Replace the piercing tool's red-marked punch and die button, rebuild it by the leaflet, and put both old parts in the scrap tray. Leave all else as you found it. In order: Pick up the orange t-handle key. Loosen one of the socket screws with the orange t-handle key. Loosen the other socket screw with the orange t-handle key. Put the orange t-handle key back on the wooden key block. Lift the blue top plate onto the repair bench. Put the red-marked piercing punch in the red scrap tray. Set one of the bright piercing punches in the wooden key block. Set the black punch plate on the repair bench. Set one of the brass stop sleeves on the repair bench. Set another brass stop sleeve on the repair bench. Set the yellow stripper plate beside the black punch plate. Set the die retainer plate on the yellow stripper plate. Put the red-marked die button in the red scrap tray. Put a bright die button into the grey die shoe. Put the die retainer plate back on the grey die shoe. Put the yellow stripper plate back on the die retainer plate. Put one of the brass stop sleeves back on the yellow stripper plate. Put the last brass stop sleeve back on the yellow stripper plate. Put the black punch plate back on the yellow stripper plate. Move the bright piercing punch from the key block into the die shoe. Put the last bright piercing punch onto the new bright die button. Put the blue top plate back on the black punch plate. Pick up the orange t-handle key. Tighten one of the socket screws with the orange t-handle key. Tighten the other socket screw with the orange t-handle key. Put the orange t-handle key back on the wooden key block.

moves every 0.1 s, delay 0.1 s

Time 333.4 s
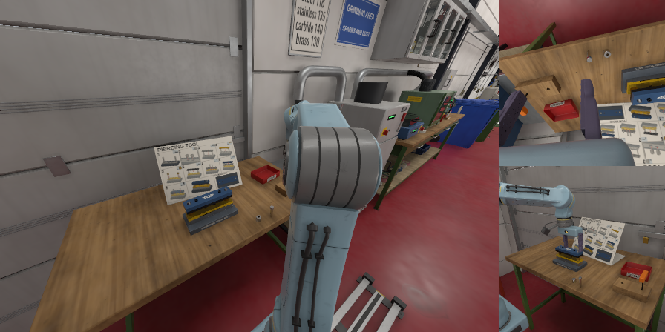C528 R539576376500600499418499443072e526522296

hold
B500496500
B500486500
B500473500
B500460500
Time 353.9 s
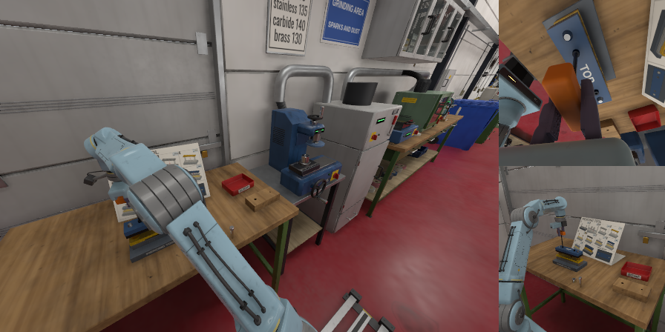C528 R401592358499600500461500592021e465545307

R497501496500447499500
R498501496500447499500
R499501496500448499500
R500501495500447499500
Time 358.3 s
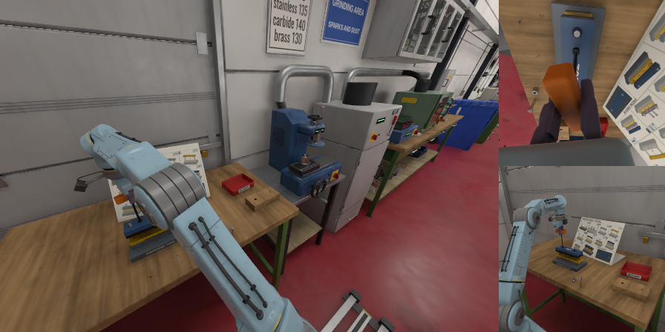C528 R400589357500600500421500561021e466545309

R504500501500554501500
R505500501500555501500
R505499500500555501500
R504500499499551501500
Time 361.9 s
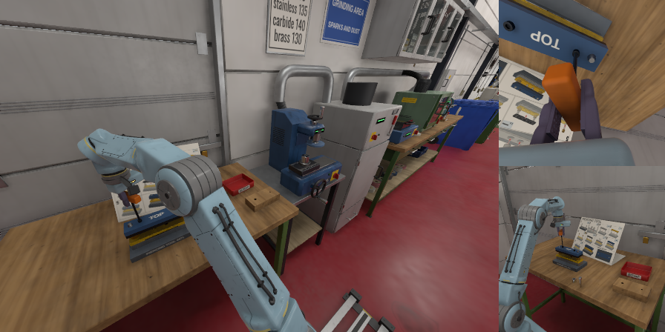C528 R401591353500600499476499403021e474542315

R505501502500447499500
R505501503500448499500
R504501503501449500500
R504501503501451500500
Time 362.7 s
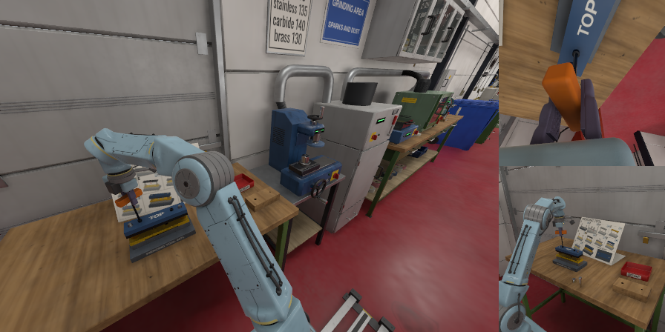C528 R404591355500600500594500467021e479542321

R500500500500502500500
R500497500500507500500
R500493500501507500500
R500493499501515500500
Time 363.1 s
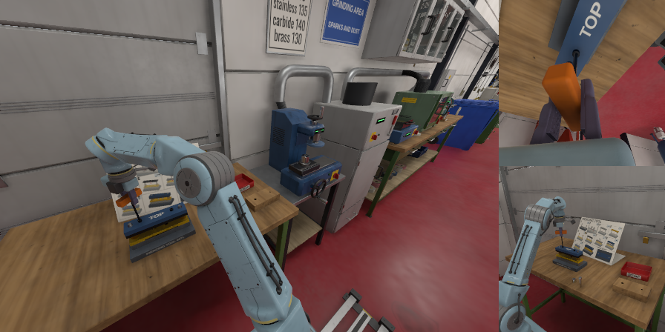C528 R404591355500600499596500471021e479542321

R499496498500526500500
R497500497500538500500
R497500497500545500500e497500496
R497499496500549501500
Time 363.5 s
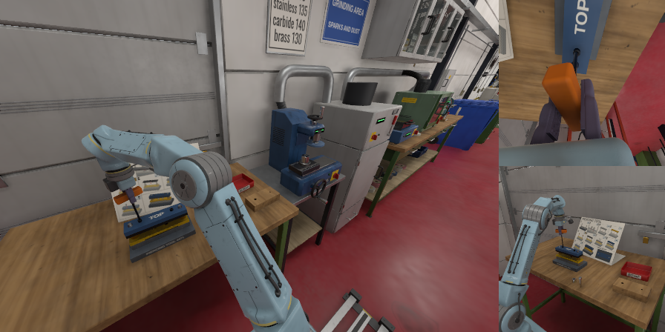C528 R404589354500600500578500438021e477542319

R496500498500551501500
R495500498499551500500
R495500500499552500500
R496500501500552500500
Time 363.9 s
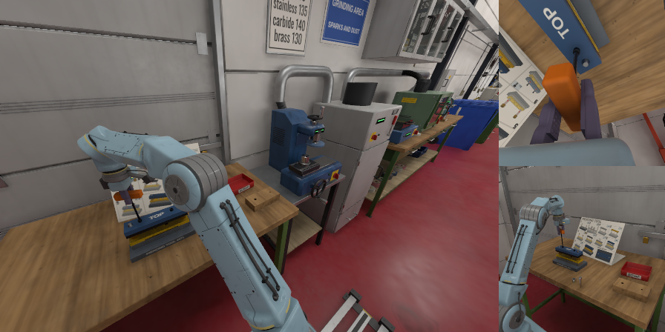C528 R402589353500600500514500401021e475542317

R496500501500552501500
R496500502500552501500
R497500503500554500500
R497500503500554500500
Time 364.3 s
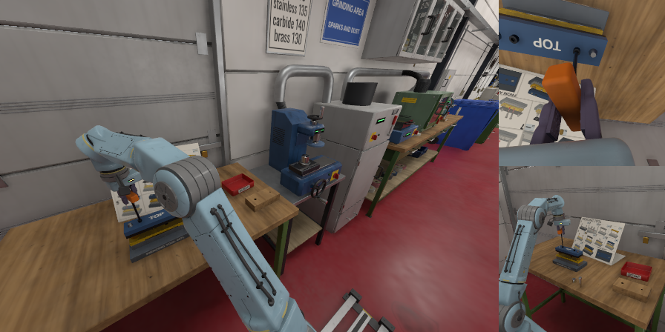C528 R400589354500600500439500421021e472543314

R498499504500554501500
R499499505499554501500
R500500505499555500500
R501500505499555500500
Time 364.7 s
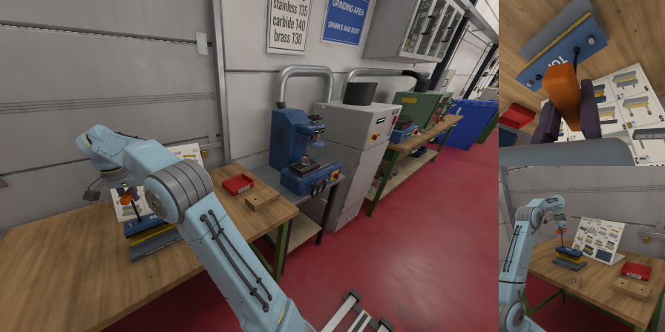C528 R399589355500600500402500480021e469544312

R502500504500554501500
R503500504500555501500
R503500503500555500500
R504500502499554500500
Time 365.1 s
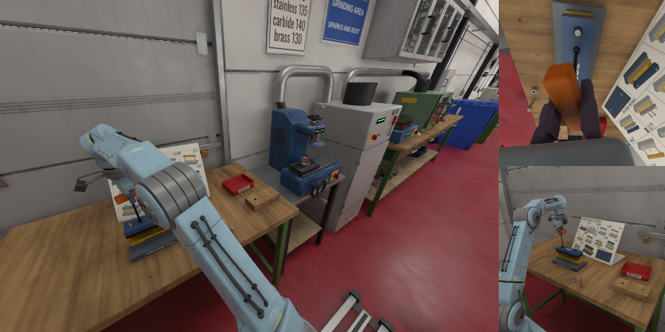C528 R400589357500600500427500568021e466544310

R504500501500554501500
R505499501500555501500
R505499500500555501500
R505500499500552500500
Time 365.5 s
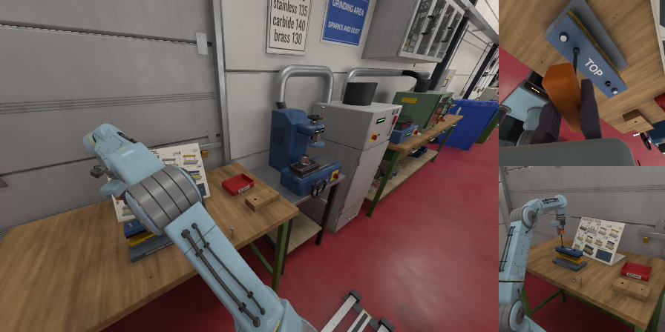C528 R402589358500600500501500600021e465544306

R504500498500546500500
R502501498500536501500
R502501499500524501500
R501501499500514500500
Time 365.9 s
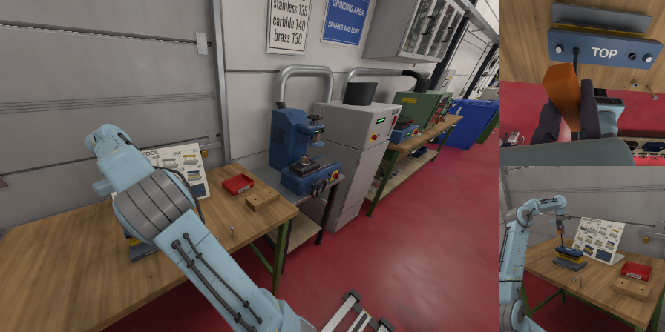C528 R404589358500600500564500577021e463544302

R500503500500506500500
R500505500
R500504500
R500503500
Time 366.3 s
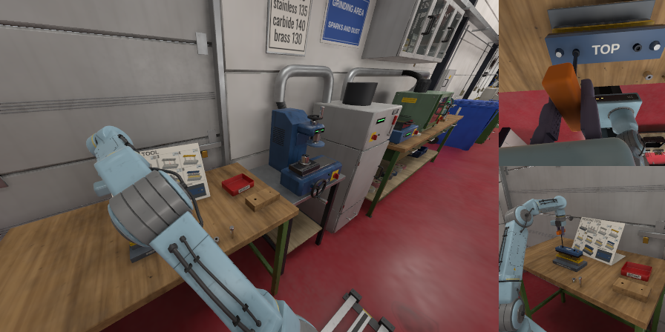C528 R404591357500600500574500568021e463544301

hold
hold
R499500501500489499500
R498501501500477499500
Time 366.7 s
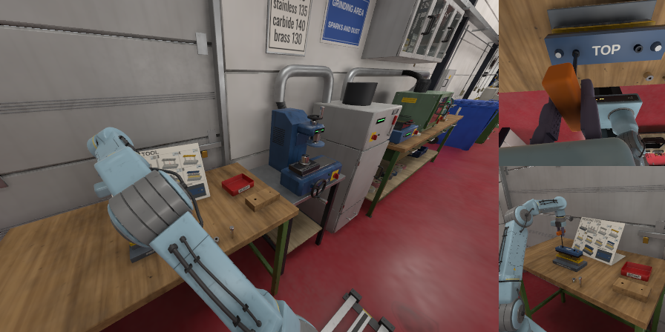C528 R404591357500600500574500568021e463544300

R498501502500464500500
R497501502500453500500
R496501502500449499500
R495501501500447499500
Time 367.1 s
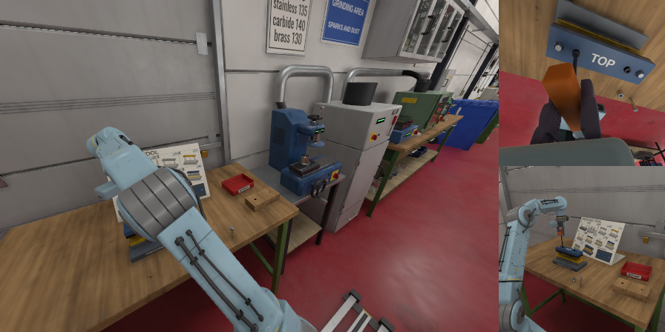C528 R403591358499600500530500595021e464544304

R495501500500447499500
R496501499500448499500
R496501498500448499500
R497500497500448499500
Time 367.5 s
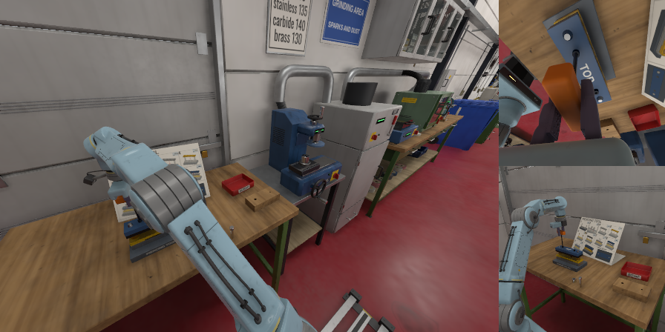C528 R401591358500600500452500588021e465545308

R497501496501447499500
R499500496500447500500
R499501496500447499500
R500501496500447499500
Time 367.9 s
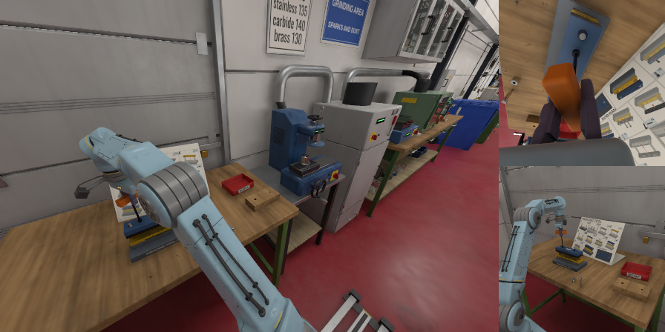C528 R399591356500600500404500527021e467544311

R501501495501447499500
R502501496501448499500
R503501496500448499500
R504501497500448499500
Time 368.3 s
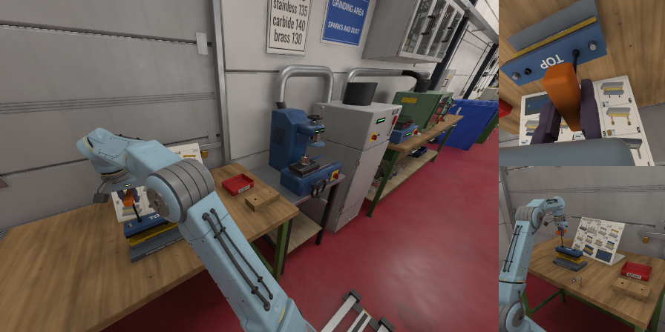C528 R400591354500600500414500449021e470543313

R504501498501447499500
R505501499501447499500
R505501500500447499500e510498509
R505501501500448499500e510499510
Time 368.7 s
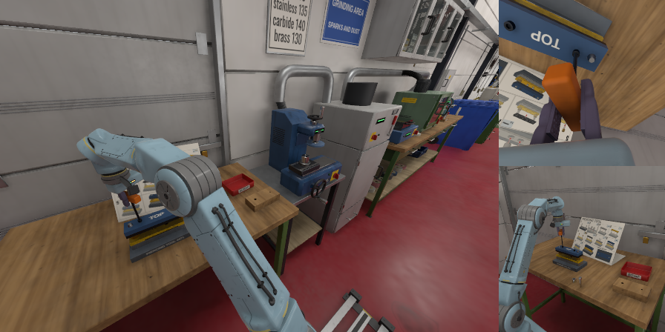C528 R401591353500600500477500403021e473542315

R505501501501448499500e508500508
R505501502501448500500e507500506
R504501503501449500500e506500507
R503501504501451499500
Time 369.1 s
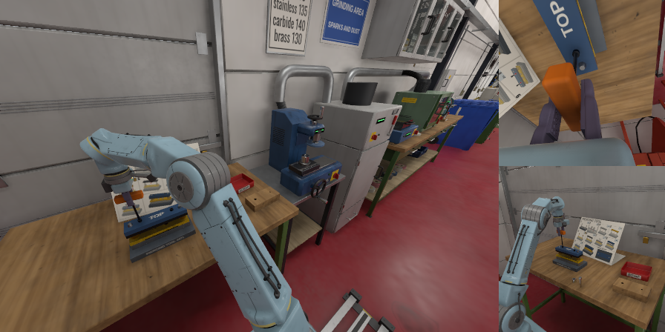C528 R403591353500600500553500415021e477542319

R502501504501455499500
R502501504500464500500
R501501503500474500500
R500501502500489500500
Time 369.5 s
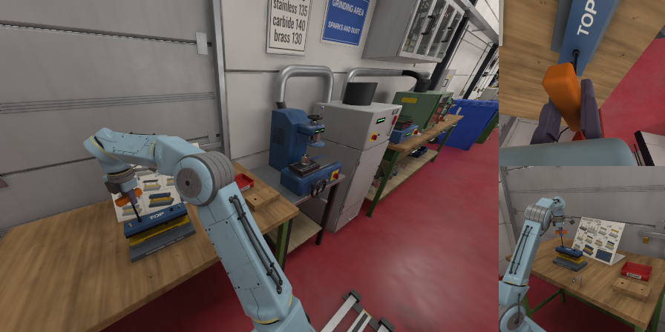C528 R404591354500600500592500461021e479542322

R500500500501502500500
R500497500501507500500
R500493500500506500500
R499493499500515500500
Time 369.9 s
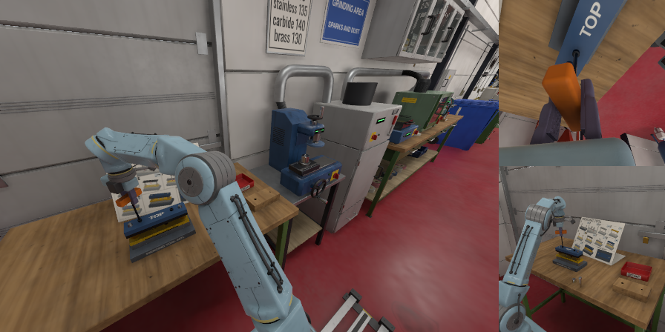C528 R404590355500600500596500471021e479542322

R499497498501527500500
R498499497500538500500
R497500497499545500500
R496500497500550500500
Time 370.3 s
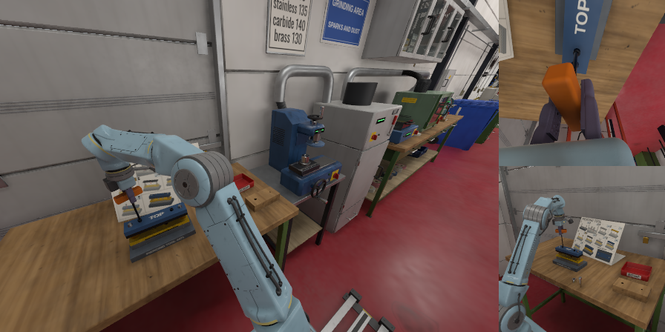C528 R404589354500600500579500438021e478542320

R496500497500551500500
R496499498500552501500
R495500500500552501500
R495500500500552500500
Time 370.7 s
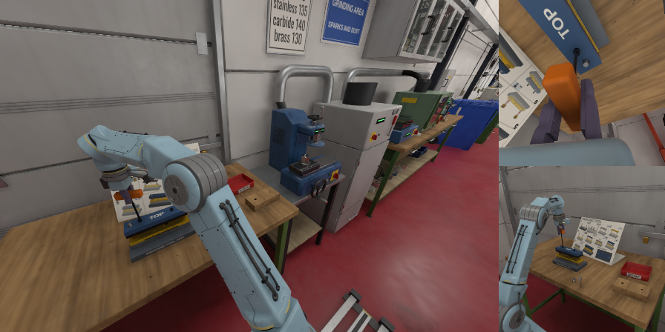C528 R403589353500600500523500403021e475542316

R496500501499552500500
R496500502499552501500
R497500504500553500500
R497500504500554500500
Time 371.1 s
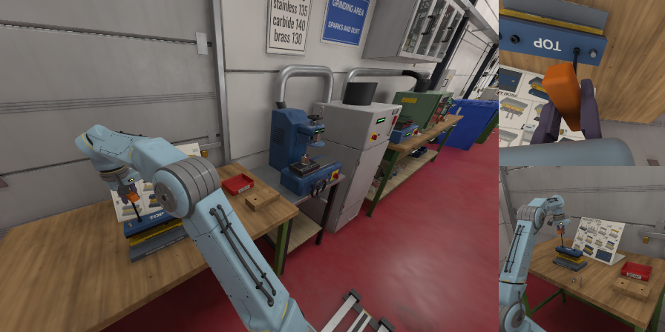C528 R401589353500600500447500415021e472543314

R498499504500554501500
R499499505500555501500
R500500504499555500500
R501501504499554500500
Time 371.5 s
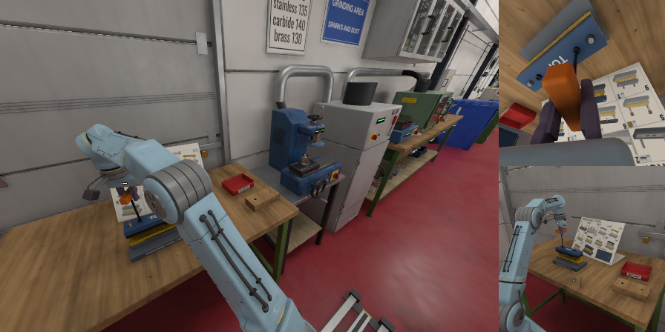C528 R399589356500600500400500492021e468544312

R502500505500555500500
R502500504500555501500
R503500503500554501500
R505499502500554501500
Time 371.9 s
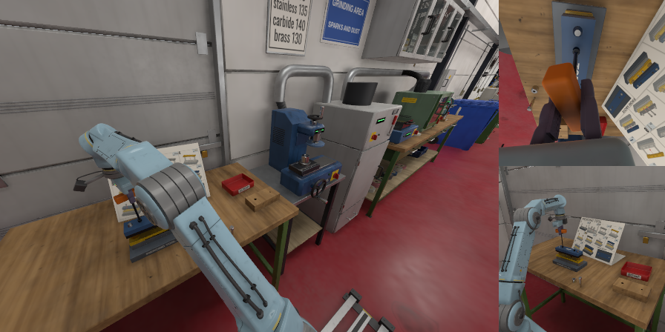C528 R400589357500600500427500568021e466545309

R505499502499555501500
R505500501499554501500e499498494
R504500500500553500500e499498493
R504499499500550500500
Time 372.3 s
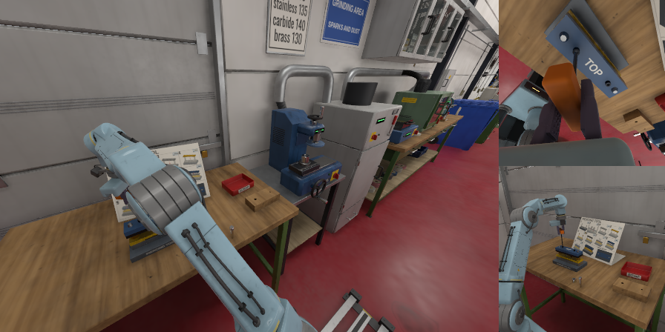C528 R402589358500600500500500600021e465544306

R504500498500546501500
R503501498500538501500
R502501498500526500500
R501502499500514500500
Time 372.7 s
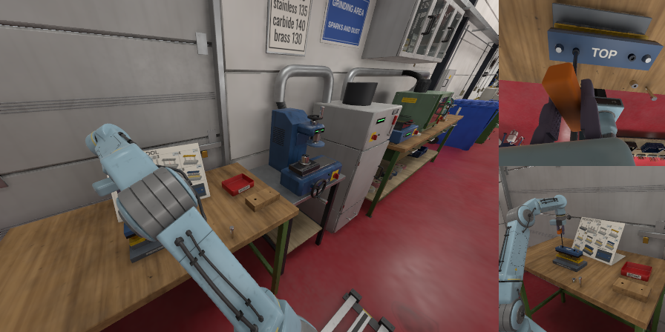C528 R403589358500600500559500581021e464544302

R501503500500506500500
R500504500
R499504500
R500503500
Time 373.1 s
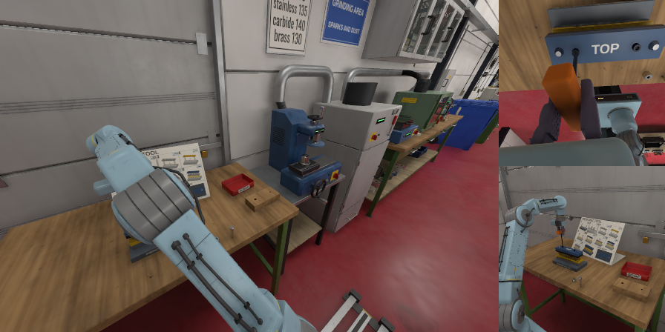C528 R404590357500600500573500568021e463544301

R500501500500500500500
hold
hold
R500500501500490500500
R499500501500477500500
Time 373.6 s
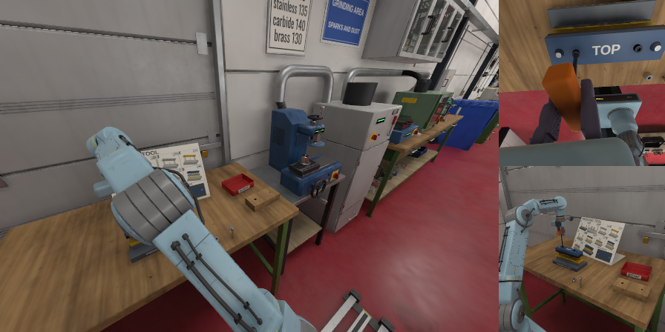C528 R404591357500600500573500568021e463544301

R498500502500464500500
R496500502500453499500
R496500501500449499500
R496500501500448499500
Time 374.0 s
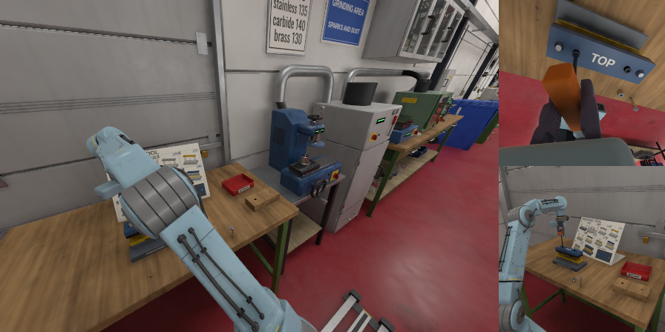C528 R403591358500600500530500595021e465544305

R496501500500447500500
R496501499500447499500
R496501498500448499500
R497501497500448499500
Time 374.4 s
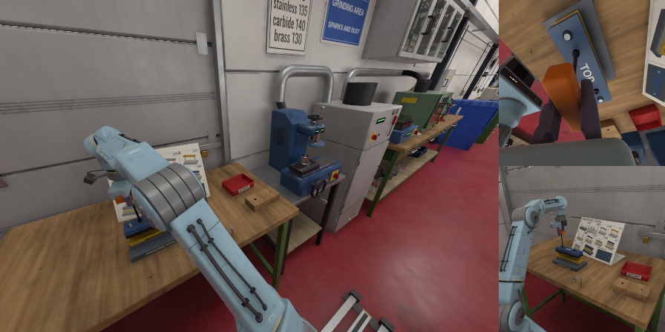C528 R401591358499600500462500592021e466544309

R498501496500447499500
R498501496501447499500
R499501496500445499500
R500501495500444499500
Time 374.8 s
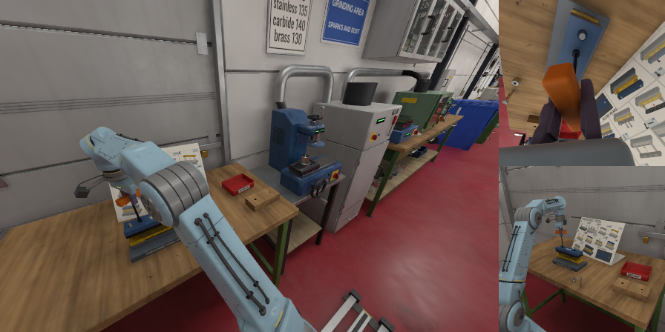C528 R399591357500600500407500537021e468544311

R501501495501445499500
R502501496501447499500
R503501497500448499500
R504501498500448500500
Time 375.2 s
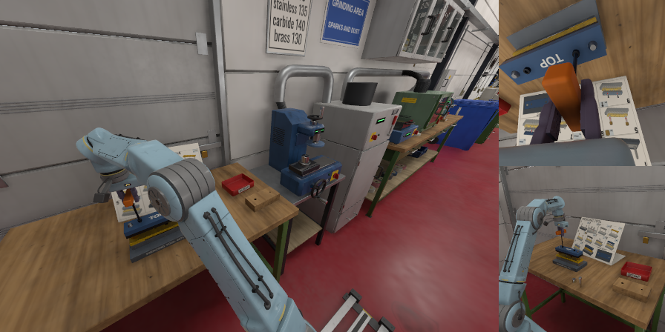C528 R400591354500600500415500447021e470543313

R504501498501448500500
R504501499501448499500
R505501500501448499500
R505501501501447500500
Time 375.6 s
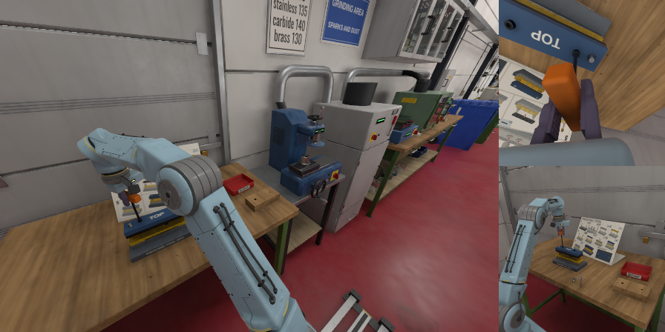C528 R401591353500600500478500402021e474542316

R505501502500448500500
R504501502501451499500
R503501502501457499500
R502501502500468500500
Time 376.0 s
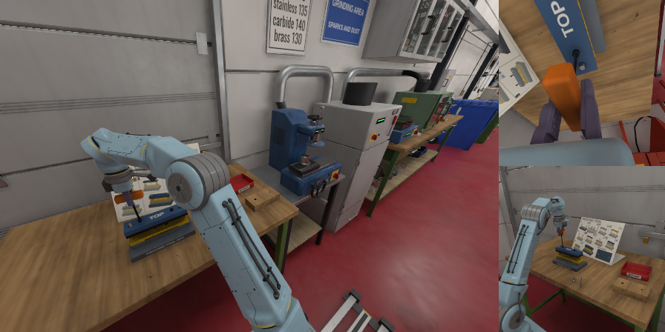C528 R403591353500600500553500415021e477542318

R502501502500481500500
R501500501500496500500
R500500500500505500500
hold
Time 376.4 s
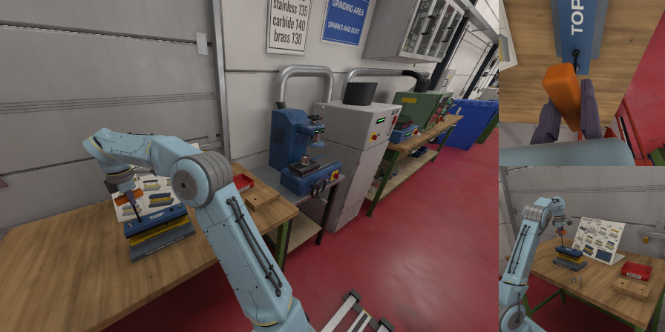C528 R404591354500600500576500435021e478542320

hold
R500493500
R500487500500501499500
R500487500500506500500
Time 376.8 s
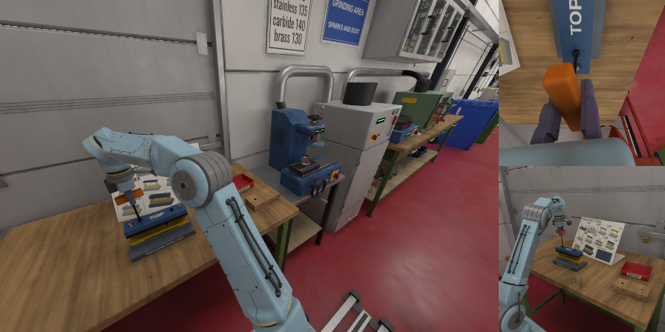C528 R404590354500600500574500433021e478542319

R500491500500514500500
R502492501500527500500
R502494501500539500500
R502497502500547500500e500499497
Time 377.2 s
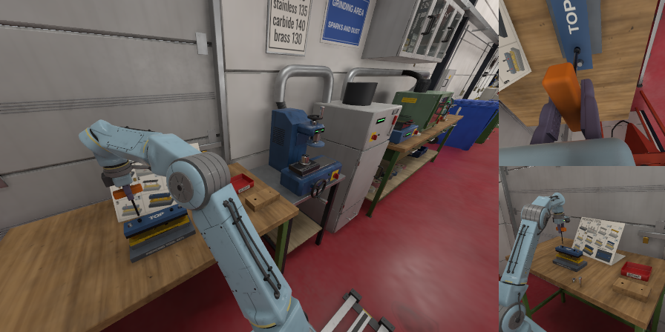C528 R404585354500600500557500418021e477541318

R503499504500550500500
R504499506500552500500
R505499507500553501500
R507500509500554501500
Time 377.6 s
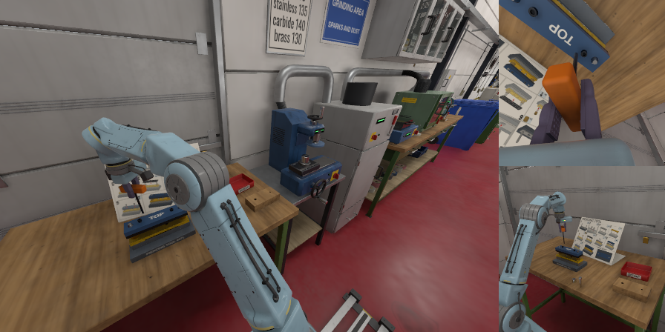C528 R405584356500600500485500401021e476541316

R509500511500555500500
R509500512500554500500
R510500512499553500500
R512500513499554500500
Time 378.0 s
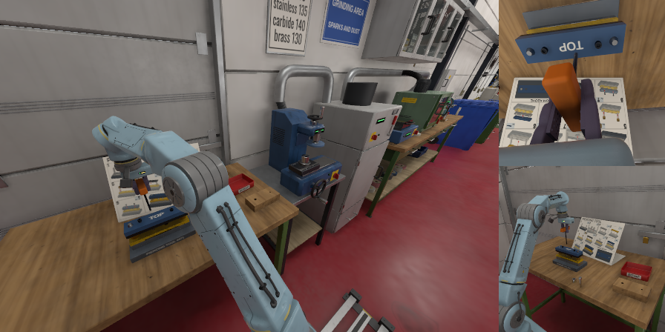C528 R409584360500600500417500444021e476540315

R512500513500554500500
R513500513500553500500
R514500513500553501500
R514500512500554501500
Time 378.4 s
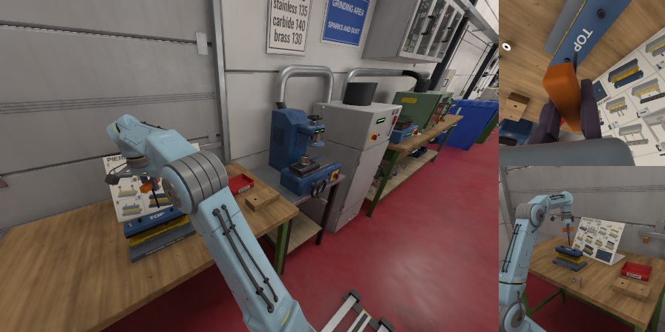C528 R413584365500600500401500513021e476540314

R514499510500554500500
R513499509500554500500
R513500508500555501500
R512500506500554501500
